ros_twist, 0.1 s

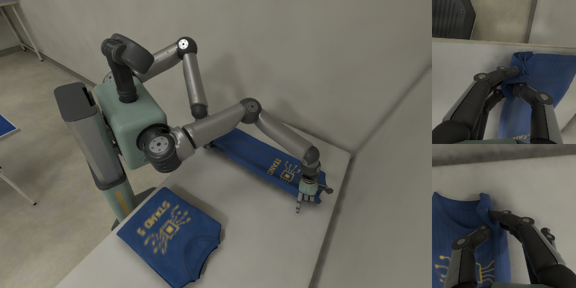R 610 -582 45, 18 -26 -95, -92 -40 -6, 3, tips 0 -21 144, 23 -14 139, 0 -1 146, -23 78 145. L 397 -54 42, 26 10 -96, 89 35 28, 0, tips 0 14 142, 23 14 139, 0 -3 148, -23 9 142. Base. Camera -84 -709 942, 43 53 -74, 82 -56 7

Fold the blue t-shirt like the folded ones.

right_twist: {linear: {x: -0.013, y: -0.008, z: -0.017}, angular: {x: 0.00, y: 0.00, z: 0.00}}
right_gripper: {position: 0.000}
right_thumb: {thumb_x: 0.000, thumb_y: 0.000, thumb_z: 0.000}
right_index: {index_x: 0.000, index_y: 0.000, index_z: 0.000}
right_middle: {middle_x: 0.000, middle_y: 0.000, middle_z: 0.000}
right_ring: {ring_x: 0.000, ring_y: 0.000, ring_z: 0.000}
left_twist: {linear: {x: -0.007, y: -0.003, z: -0.026}, angular: {x: 0.00, y: 0.00, z: 0.00}}
left_gripper: {position: 0.000}
left_thumb: {thumb_x: 0.000, thumb_y: 0.000, thumb_z: 0.000}
left_index: {index_x: 0.000, index_y: 0.000, index_z: 0.000}
left_middle: {middle_x: 0.000, middle_y: 0.000, middle_z: 0.000}
left_ring: {ring_x: 0.000, ring_y: 0.000, ring_z: 0.000}
cmd_vel: {linear: {x: 0.000, y: 0.000}, angular: {z: 0.00}}
